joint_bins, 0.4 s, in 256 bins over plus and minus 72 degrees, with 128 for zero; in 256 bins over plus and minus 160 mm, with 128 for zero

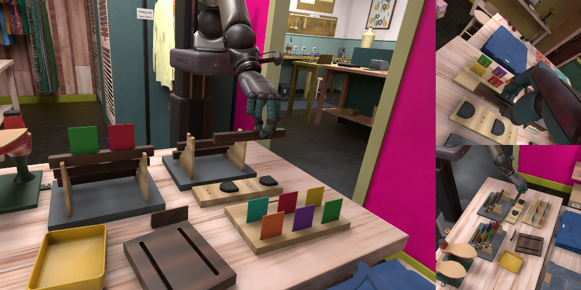R joints 33 46 15 105 -5 -13 -14, 595 -163 160, 13 -5 -99, 98 -14 13, 10, tips 15 33 124, 23 58 125, 7 58 125, -10 43 56, -22 41 51. Torso joints 810. Base. Camera 1051 -581 355, -78 51 -36, 52 85 6

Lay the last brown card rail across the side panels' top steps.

151 123 139 145 117 122 124 0 128 128 128 128 128 128 128 128 128 128 128 128 128 128 128 128 128 128 128
